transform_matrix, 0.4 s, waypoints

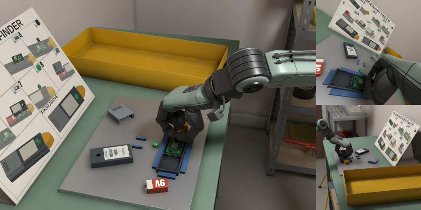R 555 -65 35, 7 -6 -100, 71 -70 9, 0, tips 22 47 129, 25 63 132, 8 53 89, -13 48 79. Camera 722 608 600, -15 -81 -56, -98 18 0
matrix: 0.703 0.708 0.067 0.555 0.711 -0.700 -0.061 -0.065 0.003 0.091 -0.996 0.035; gripper: 0.000; thumb: 0.022 0.047 0.129; index: 0.025 0.063 0.132; middle: 0.008 0.053 0.089; ring: -0.013 0.048 0.079

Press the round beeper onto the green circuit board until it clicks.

matrix: 0.703 0.708 0.067 0.553 0.711 -0.700 -0.061 -0.065 0.004 0.091 -0.996 0.022; thumb: 0.024 0.059 0.122; index: 0.027 0.051 0.124; middle: 0.008 0.053 0.085; ring: -0.013 0.049 0.075
